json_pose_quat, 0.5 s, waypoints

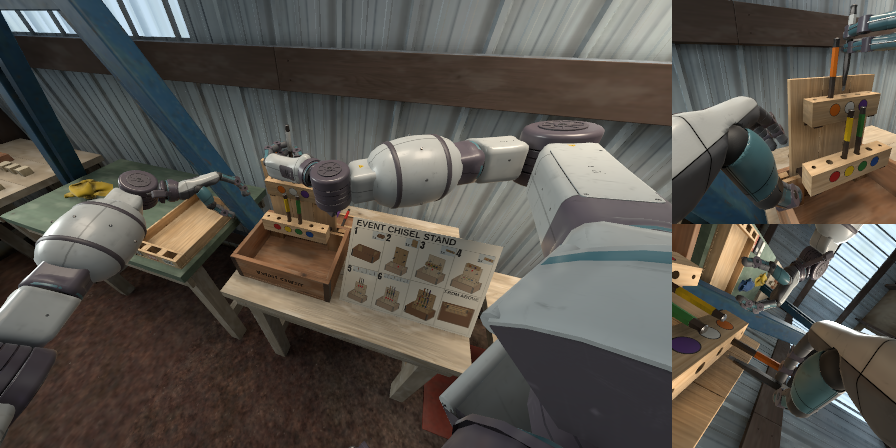R 705 -251 442, 87 -49 -2, 49 87 -1, 8, tips 22 42 153, 30 71 155, 6 71 155. L 810 -77 259, -30 -56 -77, -53 77 -36, 69, tips 21 -13 153, 30 -102 154, 6 -103 154. Base. Head -32 44. Camera 122 -44 735, 61 -38 -69, -53 -85 0
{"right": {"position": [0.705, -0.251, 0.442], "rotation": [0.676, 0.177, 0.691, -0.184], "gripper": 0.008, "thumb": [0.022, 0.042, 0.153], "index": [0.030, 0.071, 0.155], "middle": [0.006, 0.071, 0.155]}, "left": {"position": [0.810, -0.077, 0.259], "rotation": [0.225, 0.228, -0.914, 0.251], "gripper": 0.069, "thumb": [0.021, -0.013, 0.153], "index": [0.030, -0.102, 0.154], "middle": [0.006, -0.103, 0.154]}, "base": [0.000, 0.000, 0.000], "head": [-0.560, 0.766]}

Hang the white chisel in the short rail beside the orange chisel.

{"right": {"position": [0.703, -0.249, 0.423], "rotation": [0.673, 0.171, 0.693, -0.195], "gripper": 0.000, "thumb": [0.021, 0.049, 0.151], "index": [0.030, 0.068, 0.153], "middle": [0.006, 0.067, 0.153]}}
